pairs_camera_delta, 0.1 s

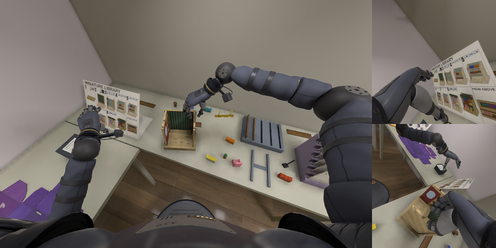R 40 -41 583, 0 62 79, -99 9 -7, 24, tips 15 27 125, 21 67 126, 4 66 125, -12 67 121, -27 68 109. L -397 -17 587, -27 1 96, 32 94 8, 96, tips 15 12 123, 21 -106 124, 4 -106 125, -13 -107 122, -28 -104 102. Base. Head 0 52. Camera 668, 0 -62 -79

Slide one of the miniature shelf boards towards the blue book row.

R: position x=+0 y=-2 z=-2 thumb thumb_x=+0 thumb_y=-1 thumb_z=-1 index index_x=+0 index_y=+0 index_z=+0 middle middle_x=+0 middle_y=-1 middle_z=+0 ring ring_x=+0 ring_y=-1 ring_z=+0 little little_x=+0 little_y=+0 little_z=+0 | L: position x=+0 y=+0 z=+0
